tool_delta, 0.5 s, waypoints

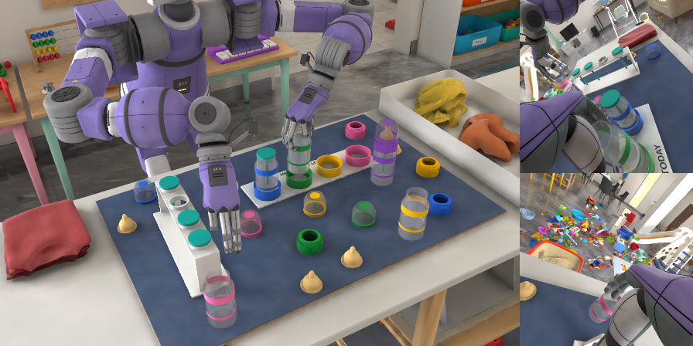R -84 678 759, 0 100 1, 13 1 -99, 88, tips 15 -5 125, 23 99 126, 7 98 126, -10 40 66. L 72 697 1105, 0 100 1, 67 -1 74, 51, tips 15 -13 124, 24 -80 125, 6 -79 125, -10 -43 56. Base. Camera 841, -2 58 81, 100 4 0

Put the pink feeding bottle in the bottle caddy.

R468586509499500529501t500499500i500500500m500500500r500500500 L500500500500500500485t501487498i499507499m500507499r500501501
